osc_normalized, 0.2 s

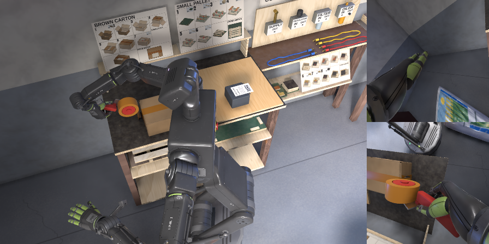R 501 -321 206, -27 -87 -42, -17 47 -86, 9, tips 31 28 125, 20 58 125, 5 44 112, -12 29 86, -18 22 77. L 412 308 201, 19 -10 -98, -88 43 -21, 29, tips 56 -104 74, 27 -143 97, 4 -153 102, -18 -145 97, -40 -124 85. Base. Camera -74 802 1481, 10 -63 -77, -99 -9 -6

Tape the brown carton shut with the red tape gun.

[0.000, 0.000, 0.000, -0.012, 0.011, 0.000, 1.00, 0.000, 0.000, 0.000, 0.000, 0.000, 0.000, 0.000, 0.000, 0.000, 0.000, 0.000, 0.000, 0.000, 0.000, 0.000, 0.000, 0.000, 0.000, 0.000, 0.000, 0.000, 0.39, 0.000, 0.000, 0.000, 0.000, 0.000, 0.000, 0.000, 0.000, 0.000, 0.000, 0.000, 0.000, 0.000, 0.000, 0.000, 0.000, 0.000, 0.000]
